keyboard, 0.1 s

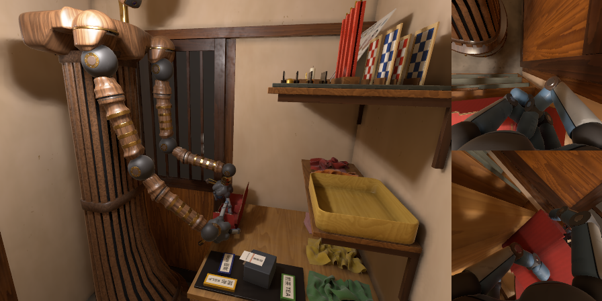R 4 774 1186, 23 48 85, 12 -88 46, 83, tips 0 38 117, 74 1 181, 0 140 160, -78 1 183. L -34 748 1443, -22 92 33, -53 -40 75, 119, tips 0 -1 94, -16 -3 84, 0 -140 161, 24 1 132. Base. Camera 1624, 0 26 96, 100 -2 0

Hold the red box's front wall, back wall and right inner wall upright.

R> w1 L> z11
